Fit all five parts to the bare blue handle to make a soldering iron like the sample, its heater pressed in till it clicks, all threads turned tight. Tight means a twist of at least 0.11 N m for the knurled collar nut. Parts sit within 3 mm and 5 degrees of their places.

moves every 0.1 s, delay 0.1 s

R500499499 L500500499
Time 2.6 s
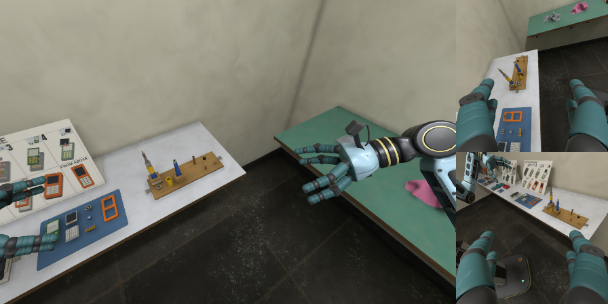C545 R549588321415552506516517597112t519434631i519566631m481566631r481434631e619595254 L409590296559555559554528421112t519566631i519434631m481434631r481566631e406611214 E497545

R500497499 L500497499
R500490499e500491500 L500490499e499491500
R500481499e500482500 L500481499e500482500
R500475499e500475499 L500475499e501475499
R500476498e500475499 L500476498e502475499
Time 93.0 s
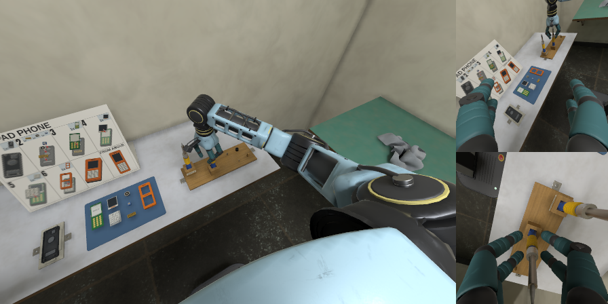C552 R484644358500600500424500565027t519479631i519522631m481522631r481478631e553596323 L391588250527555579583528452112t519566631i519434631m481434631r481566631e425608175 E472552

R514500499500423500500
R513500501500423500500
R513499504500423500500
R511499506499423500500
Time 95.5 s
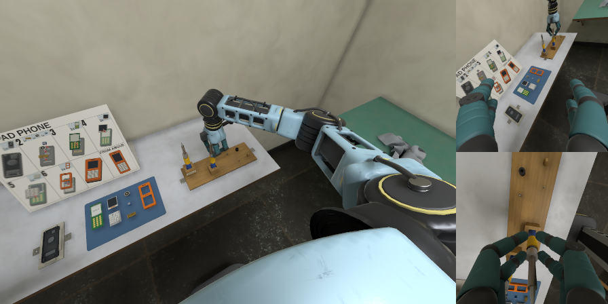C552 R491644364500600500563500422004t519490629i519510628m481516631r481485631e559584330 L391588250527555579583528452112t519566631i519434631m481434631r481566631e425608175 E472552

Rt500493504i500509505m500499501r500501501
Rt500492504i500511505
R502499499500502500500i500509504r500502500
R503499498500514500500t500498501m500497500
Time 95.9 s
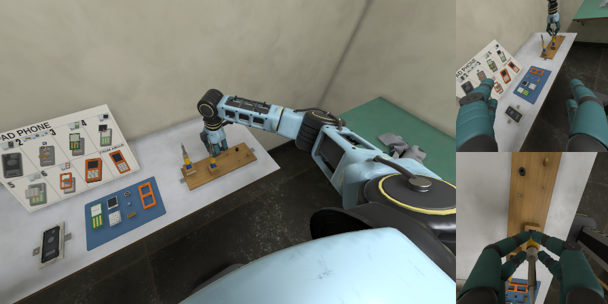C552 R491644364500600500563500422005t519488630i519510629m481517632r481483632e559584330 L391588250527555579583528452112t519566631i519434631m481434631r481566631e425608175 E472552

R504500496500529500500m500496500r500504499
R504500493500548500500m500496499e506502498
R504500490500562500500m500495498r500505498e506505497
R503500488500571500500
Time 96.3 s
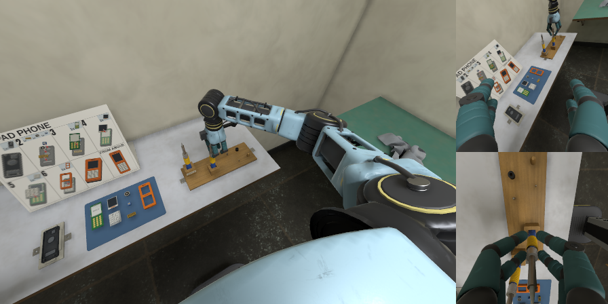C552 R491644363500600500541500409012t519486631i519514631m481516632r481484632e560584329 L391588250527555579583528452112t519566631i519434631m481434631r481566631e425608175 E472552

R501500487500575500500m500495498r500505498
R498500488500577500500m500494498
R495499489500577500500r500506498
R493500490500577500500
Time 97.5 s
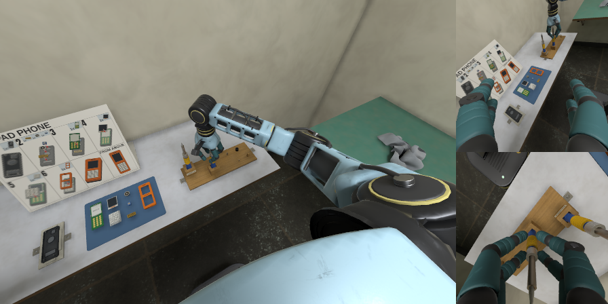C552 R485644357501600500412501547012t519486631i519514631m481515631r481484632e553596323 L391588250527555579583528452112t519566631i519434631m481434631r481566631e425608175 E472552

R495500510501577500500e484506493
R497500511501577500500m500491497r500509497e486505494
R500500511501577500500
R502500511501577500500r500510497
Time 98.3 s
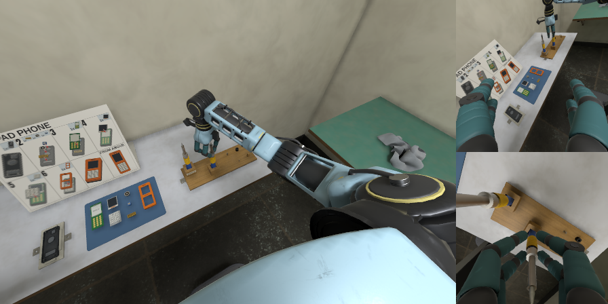C552 R483644364500600499558501582012t519486631i519514631m481516631r481485632e544600318 L392588250527555579583528452112t519566631i519434631m481434631r481566631e425608175 E472552

R513500503500576500500r500511496
R512500501500568500500m500489496e496509489
R510500499500556499500e496507491
R507500499500537499500
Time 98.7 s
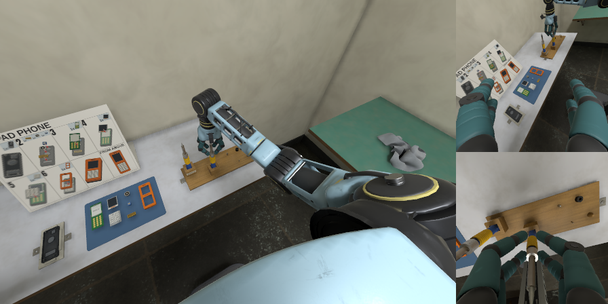C552 R487644366499600500599501513012t519486631i519514631m481516632r481485631e542604314 L392588250527555579583528452112t519566631i519434631m481434631r481566631e425608175 E472552

Rm500488496
Rr500512496
Rm500488495
hold
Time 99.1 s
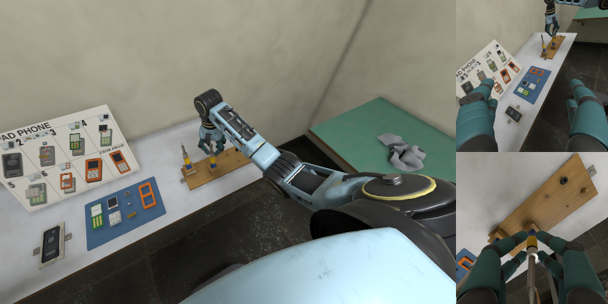C552 R488644366500600500598500481012t519486631i519514631m481515632r481485631e541605313 L391588250527555579583528452112t519566631i519434631m481434631r481566631e425609175 E472552

Rr500512495
Rt500494500i500506500m500493496r500507496
Rt500492500i500508500m500496496r500504496
Rm500497496r500503496
Rm500498497r500502497
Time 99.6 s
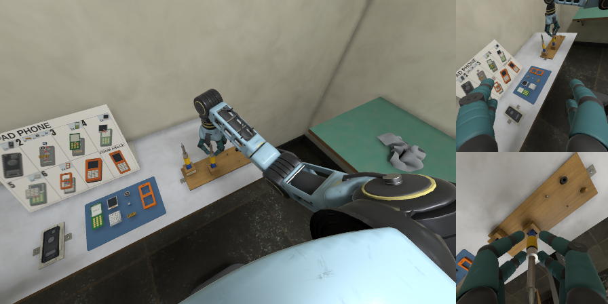C552 R488645366500600500598500480023t519480631i519519631m481516630r481484630e541605313 L392588250527555579583528452112t519566631i519434631m481434631r481566631e425608175 E472552

Ri500501500m500499498r500501498
Rm500500499r500501499
R501499500500498500500m500501500r500500501
R499499500500486500500m500502501r500499501
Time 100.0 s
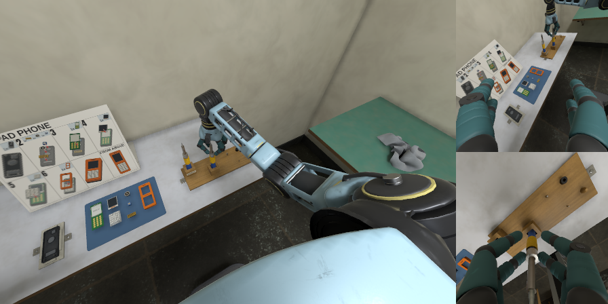C552 R488645366500600500598500480027t519478631i519522631m481517628r481483629e541605313 L392588250527555579583528452112t519566631i519434631m481434631r481566631e425608175 E472552

R496499500500470500500r500498501
R493498500500451500500m500503502r500497501
R491498498500436500500m500503502r500497502
R490498496500427501500r500497501
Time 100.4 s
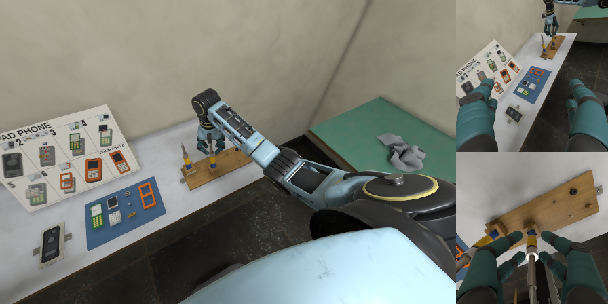C552 R486644366501600500599499515027t519478631i519522631m481519630r481481630e541604314 L391588250527555579583528452112t519566631i519434631m481434631r481566631e425609175 E472552

R491498493500423501500
R493498490500421501500m500501500e510490512
R495498489500421501500e512490511
R497499487499421500500e513490511
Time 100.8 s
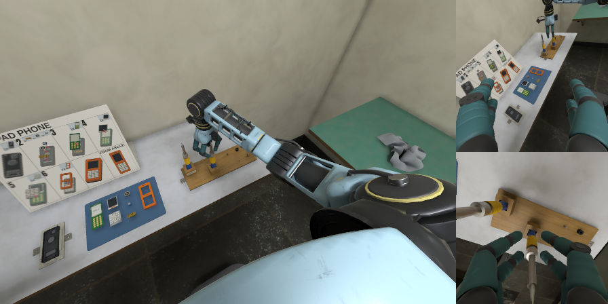C552 R483644364500600501554499584027t519478631i519522631m481521631r481479631e543601318 L392588250527555579583528452112t519566631i519434631m481434631r481566631e425608175 E472552

R500499487499421500500
R502499487499421500500
R505498488499421500500
R507498488499421500500
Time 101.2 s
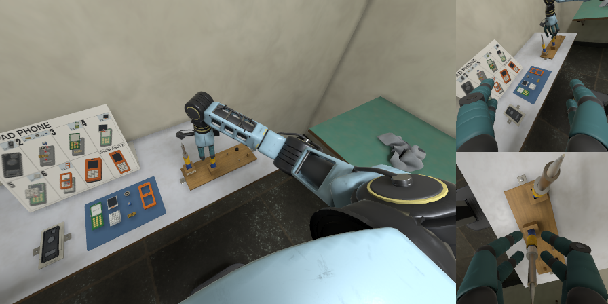C552 R483643360501600501471499596027t519478631i519522631m481522631r481479631e548598321 L391588250527555579583528452112t519566631i519434631m481434631r481566631e425608175 E472552

R510498490499421500500
R512498492499421500500
R513498495499421500500
R514498497499421500500
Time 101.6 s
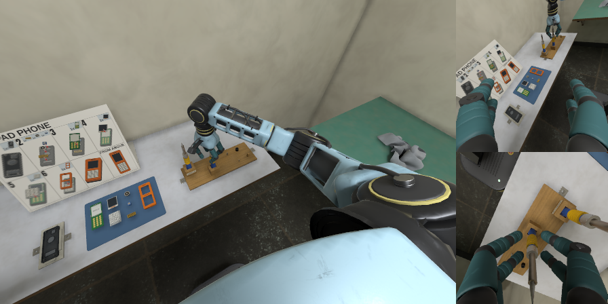C552 R485643357500600501408500539027t519478631i519522631m481522631r481479631e553595324 L391588250527555579583528452112t519566631i519434631m481434631r481566631e425608175 E472552

R514498500499421500500
R514498502499421500500
R513499505499420500500
R511498508500420500500
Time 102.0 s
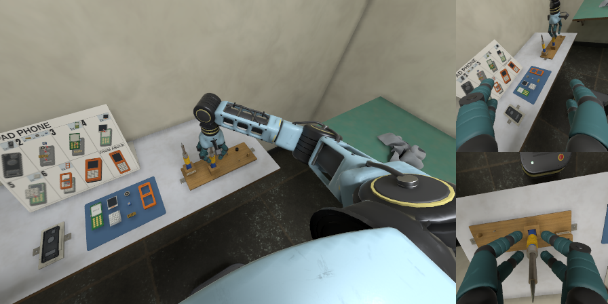C552 R489642357500600500411500455027t519478631i519522631m481522631r481478631e559591326 L391588250527555579583528452112t519566631i519434631m481434631r481566631e425608175 E472552

R508498509500422500500
R506498509500431500500
R504499508500442500500
R502499505500462500500
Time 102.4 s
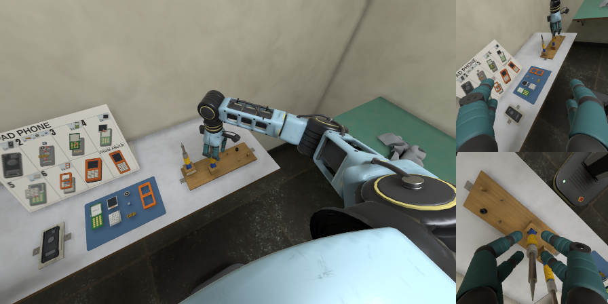C552 R491642360500600500473500404027t519478631i519522631m481522631r481478631e561587328 L391588250527555579583528452112t519566631i519434631m481434631r481566631e425608175 E472552

R502499503500479500500
hold
R501499500
hold
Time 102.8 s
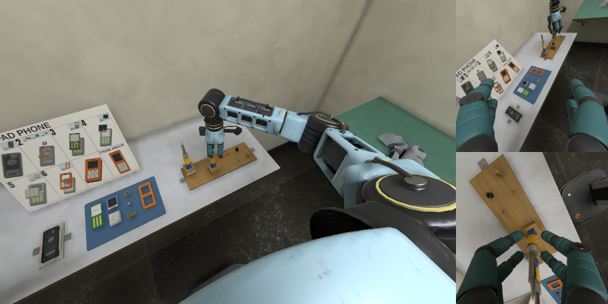C552 R492642361500600500498500400027t519478631i519522631m481522631r481478631e561586329 L391588250527555579583528452112t519566631i519434631m481434631r481566631e425608175 E472552

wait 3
Rm500492500r500508500
Rm500486496r500514496
Rm500486495r500514495
Rm500486495r500513495
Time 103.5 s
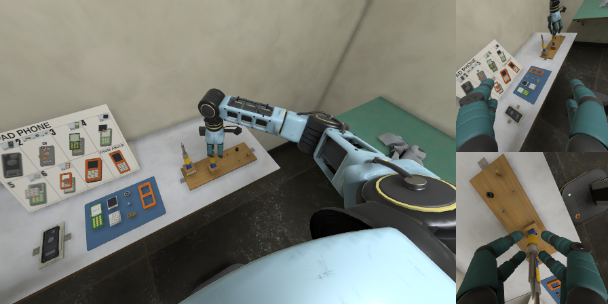C552 R492642361500600500498500400027t519478631i519522631m481516630r481485630e561586329 L391588250527555579583528452112t519566631i519434631m481434631r481566631e425608175 E472552

Rm500487494r500513494
Rm500487494r500513494
hold
hold
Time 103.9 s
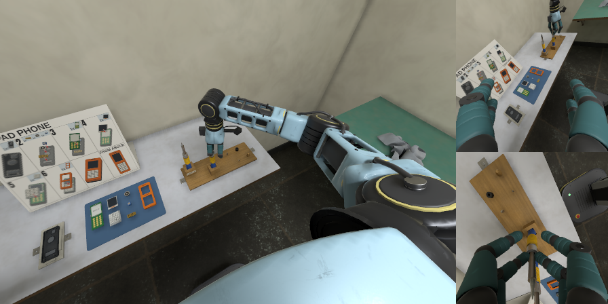C552 R492642361500600500498500400027t519478631i519522631m481511628r481489628e561586329 L391588250527555579583528452112t519566631i519434631m481434631r481566631e425608175 E472552

hold
R501502498501504500500
R501504498501509500500
R501505496500519500500
R501506495500529500500e500503498
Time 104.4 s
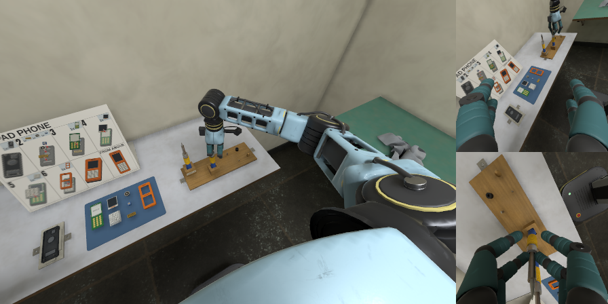C552 R492642361500600500495500400027t519478631i519522631m481511628r481489628e561586329 L391588250527555579583528452112t519566631i519434631m481434631r481566631e425608175 E472552

R499506493500545500500m500490496r500510496
R498506491500560499500
R495506490499571499500
R493506491499576499500
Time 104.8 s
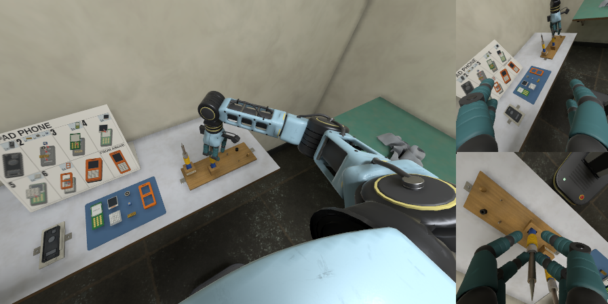C552 R491642360499600501454501411027t519478631i519522631m481511628r481489628e561588328 L391589250527555579583528452112t519566631i519434631m481434631r481566631e425609175 E472552

R491506493499578500500
R490506495499578500500m500494498r500506498
R489506498499579500500
R489506501499579500500
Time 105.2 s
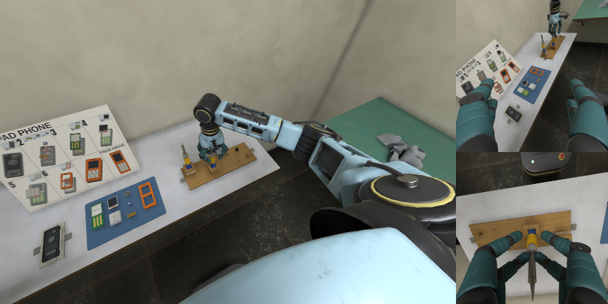C552 R488642357500600501407500464027t519478631i519522631m481511628r481489628e558592326 L391589250527555579583528452112t519566631i519434631m481434631r481566631e425609175 E472552

R490506503499579500500
R491506505499578500500
R492509508499578500500e482510492
R494512510499578501500
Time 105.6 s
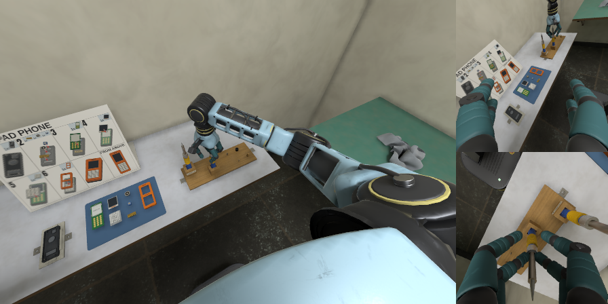C552 R484642358500600501417500556027t519478631i519522631m481511628r481489628e552596324 L391589250527555579583528452112t519566631i519434631m481434631r481566631e425609176 E472552

R497513511499575501500
R500513511499571501500
R502513510499562501500
R503512509499554501500m500496499r500504499
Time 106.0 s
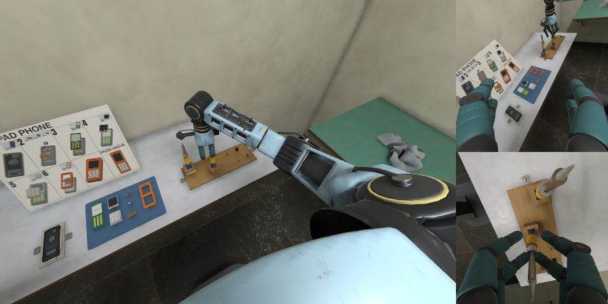C552 R482643362500600501485499599027t519478631i519522631m481511627r481489627e547598322 L391588250527555579583528452112t519566631i519434631m481434631r481566631e425609176 E472552

R504512507499547501500
R504512506500542501500
R505512506500540500500
R505512505500538500500
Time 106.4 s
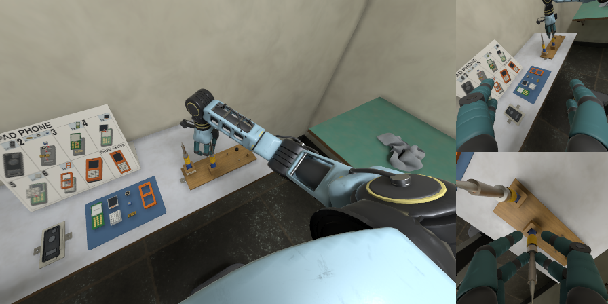C552 R482643364500600500534500594027t519478631i519522631m481511626r481489626e544600320 L391588250527555579583528452112t519566631i519434631m481434631r481566631e425609176 E472552

R506512505500538501500m500498500r500502500
R506512504500538501500e501507494
R507511504500538501500
R507511503500538501500
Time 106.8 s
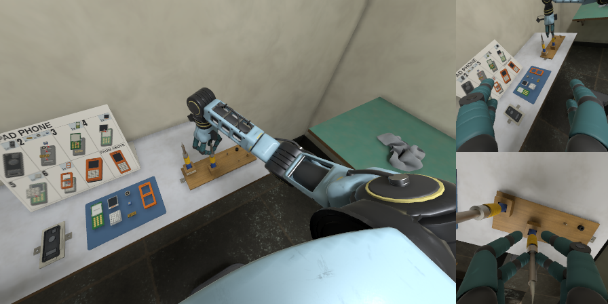C552 R484643366500600500572500569027t519478631i519522631m481512626r481489626e542601319 L391588250527555579583528452112t519566631i519434631m481434631r481566631e425609176 E472552

R508511503501538500500
R508511502501538500500
R508511501501538500500
R508511501501539500500
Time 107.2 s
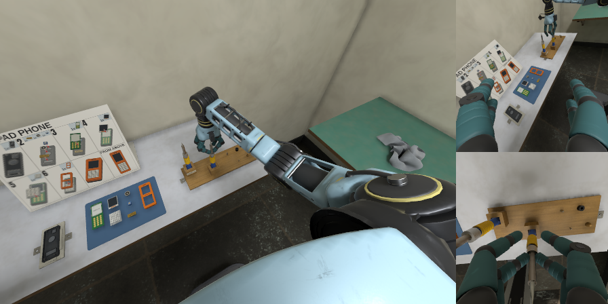C552 R485643366500600499592500539027t519478631i519522631m481512626r481489626e542602318 L391588250527555579583528452112t519566631i519434631m481434631r481566631e425609176 E472552

R508511501501539500500
R508511500501537500500
R506511500501527500500
hold
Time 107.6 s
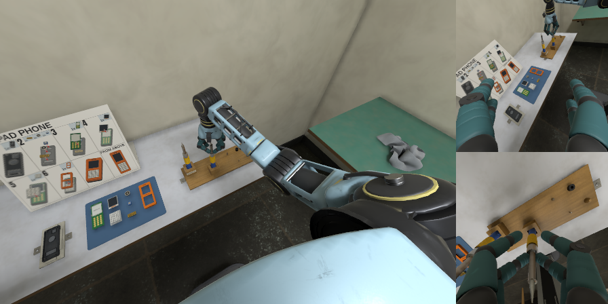C552 R487643367499600499600501499027t519478631i519522631m481512626r481490625e541605315 L391588250527555579583528452112t519566631i519434631m481434631r481566631e425609176 E472552

hold
hold
hold
hold
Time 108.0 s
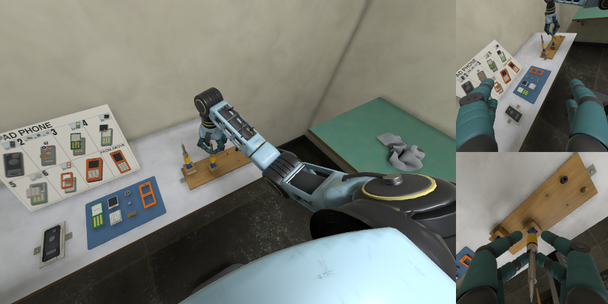C552 R488643366499600500598501481027t519478631i519522631m481512626r481490625e541605314 L391588250527555579583528452112t519566631i519434631m481434631r481566631e425609176 E472552

Rm500506498r500494498
hold
Rr500495498
Rm500508500r500490502
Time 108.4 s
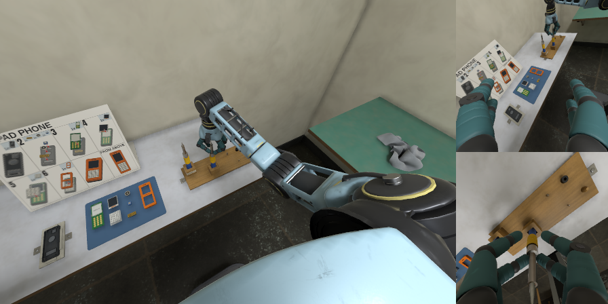C552 R488644366499600500598501481027t519478631i519522631m481515624r481489620e541606314 L392588250527555579583528452112t519566631i519434631m481434631r481566631e425609176 E472552

Rm500510501r500487504
Rm500512502
Rr500487504
Rm500503503r500492503
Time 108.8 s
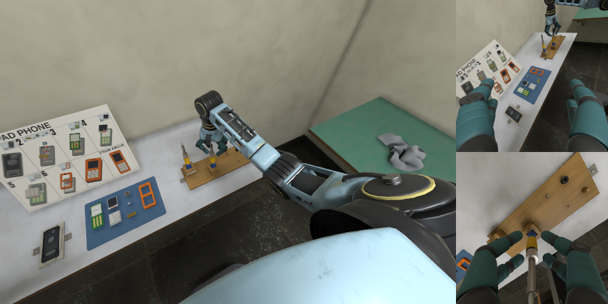C552 R488646366499600500598500481027t519478631i519522631m481527625r481478623e541606312 L391588250527555579583528452112t519566631i519434631m481434631r481566631e425608175 E472552

Rm500497503r500500503
R501499499500500500500m500495502r500504502
Rm500497502r500504502
Rm500499502r500502502
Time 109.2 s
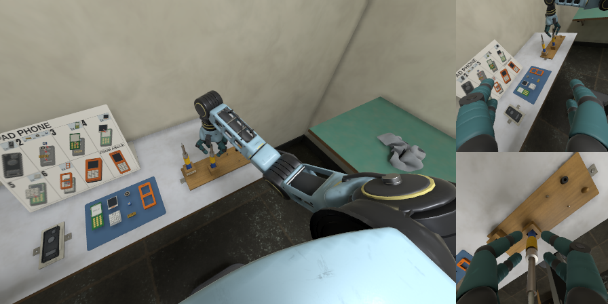C552 R488646366500600500598500480027t519478631i519522631m481525628r481476626e541606312 L391588250527555579583528452112t519566631i519434631m481434631r481566631e425608175 E472552

Rm500501502r500500502
Rm500502502r500499502
R501499499500498500500r500498503
R500498499500489500500r500497502
R498497500500477500500r500497502
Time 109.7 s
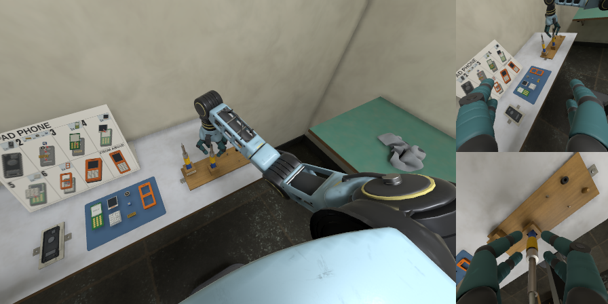C552 R488646366500600500598500481027t519478631i519522631m481527630r481476629e541606312 L391588250527555579583528452112t519566631i519434631m481434631r481566631e425608175 E472552

R495496500500463500500
R493494499500451500500e505489513
R493493498500444500500
R493493496500443500500
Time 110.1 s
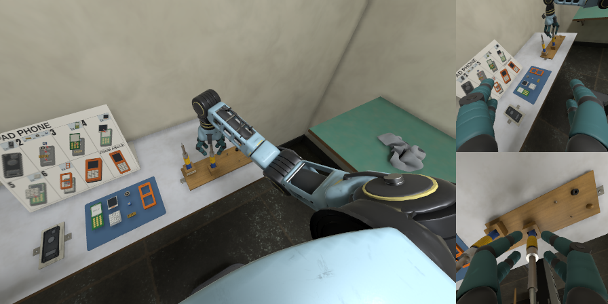C552 R486645366500600500599500514027t519478631i519522631m481527631r481473631e542604315 L391588250527555579583528452112t519566631i519434631m481434631r481566631e425608175 E472552

R495494495500448501500
R496495495500457501500
R498497497499471501500
R500498498
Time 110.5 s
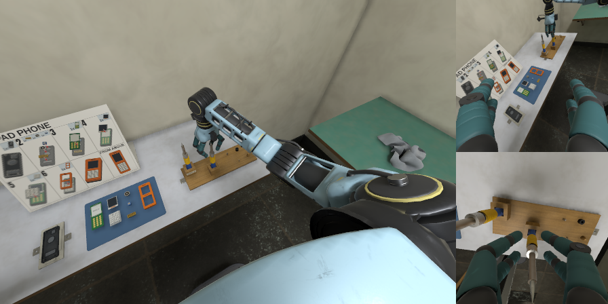C552 R484642364500600500574500567027t519478631i519522631m481527631r481473631e544601318 L392588250527555579583528452112t519566631i519434631m481434631r481566631e425608175 E472552

hold
R501499499500498500500
hold
hold
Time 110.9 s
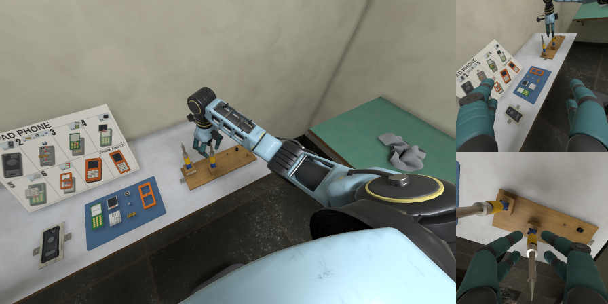C552 R484642364500600499565501576027t519478631i519522631m481527631r481473631e544600318 L391588250527555579583528452112t519566631i519434631m481434631r481566631e425608175 E472552

Rm500492500r500507500
Rm500490499r500511499
Rm500486496r500514496
Rm500486496r500514496
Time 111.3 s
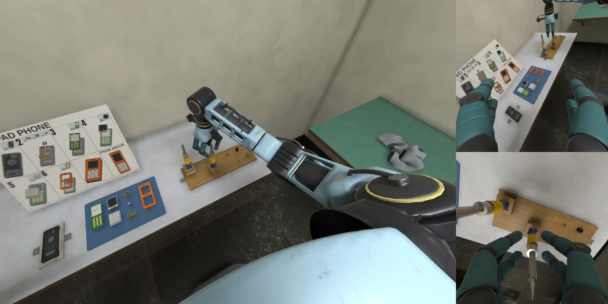C552 R484642364500600500564500576027t519478631i519522631m481522631r481478631e544600318 L391588250527555579583528452112t519566631i519434631m481434631r481566631e425608175 E472552

Rm500487495r500514495
Rm500487494r500513494
Rm500487494r500513494
hold
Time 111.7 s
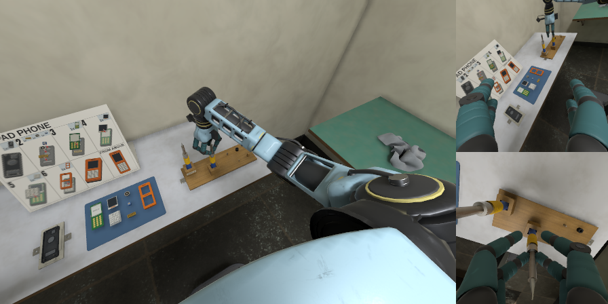C552 R484642364500600500565500576027t519478631i519522631m481512627r481489628e544600318 L391588250527555579583528452112t519566631i519434631m481434631r481566631e425608175 E472552

hold
R502502501500504500500
R502505501500508500500
R503507502500516500500
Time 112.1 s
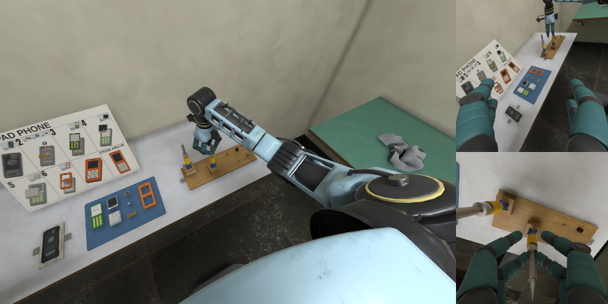C552 R484642364500600500565500576027t519478631i519522631m481511627r481490628e544600318 L391588250527555579583528452112t519566631i519434631m481434631r481566631e425608175 E472552

R503509503500523500500
R505511503500529500500
R505512504500532500500
R506512503500533500500
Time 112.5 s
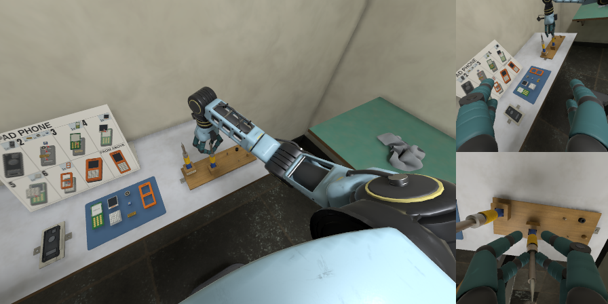C552 R484643366500600500582500557027t519478631i519522631m481511627r481490627e542601319 L391588250527555579583528452112t519566631i519434631m481434631r481566631e425609176 E472552

R507512503501533500500
R507512501501533500500e502508493
R507512501501533500500m500491497r500507498
R508512500500534500500m500493498
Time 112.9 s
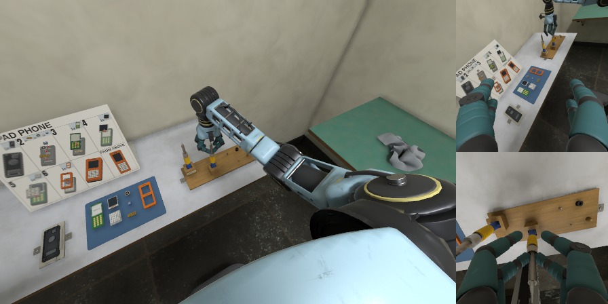C552 R486643367500600500597500525027t519478631i519522631m481511626r481490626e541602317 L391588250527555579583528452112t519566631i519434631m481434631r481566631e425609176 E472552

R507512500500534500500
R507511500501534499500
R507511500501532499500
R505511499501523499500r500504499
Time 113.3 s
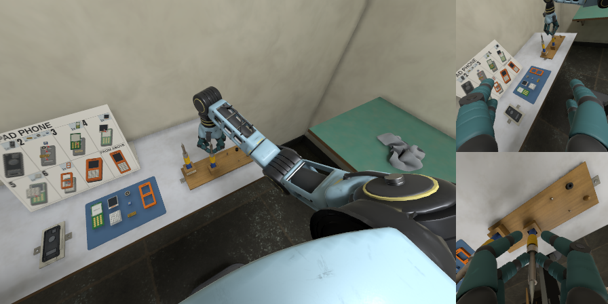C552 R487643367499600499599501489027t519478631i519522631m481512626r481490626e541604316 L391588250527555579583528452112t519566631i519434631m481434631r481566631e425609176 E472552

Rm500495499
hold
R502511500
hold
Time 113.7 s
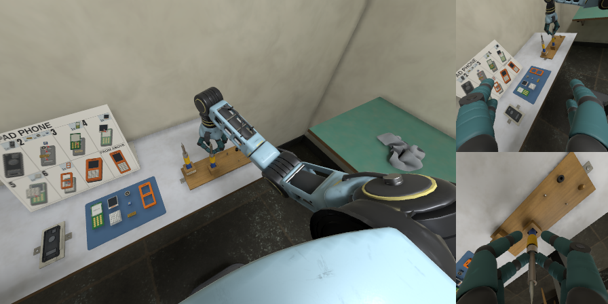C552 R488643367499600500597501475027t519478631i519522631m481511625r481490625e540605314 L391588250527555579583528452112t519566631i519434631m481434631r481566631e425609176 E472552

hold
Rm500506499r500494498
hold
Rm500506499r500495498
Rm500509501r500490502
